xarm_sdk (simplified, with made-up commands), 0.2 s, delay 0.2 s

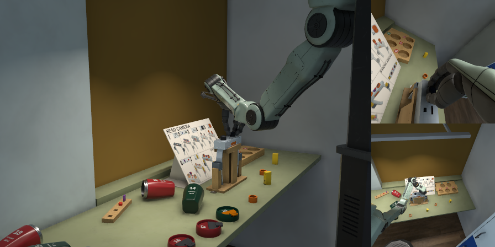R 731 -106 1023, 1 0 -100, 11 -99 0, 19, tips 20 37 149, 31 74 150, 8 76 150, -14 51 68. Base. Camera -663 826 1327, 89 -44 -16, -44 -90 -1
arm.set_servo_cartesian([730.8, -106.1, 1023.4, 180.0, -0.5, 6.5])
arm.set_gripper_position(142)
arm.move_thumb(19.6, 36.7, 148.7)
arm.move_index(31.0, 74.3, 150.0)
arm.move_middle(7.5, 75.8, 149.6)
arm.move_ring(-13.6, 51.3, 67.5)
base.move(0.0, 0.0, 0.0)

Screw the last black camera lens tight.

arm.set_servo_cartesian([730.0, -105.7, 1023.1, 180.2, 0.1, 6.4])
arm.set_gripper_position(168)
arm.move_thumb(19.4, 34.8, 148.8)
arm.move_index(30.3, 76.4, 150.2)
arm.move_middle(7.5, 78.0, 149.6)
arm.move_ring(-13.6, 51.1, 67.3)
base.move(0.1, 0.0, 0.0)
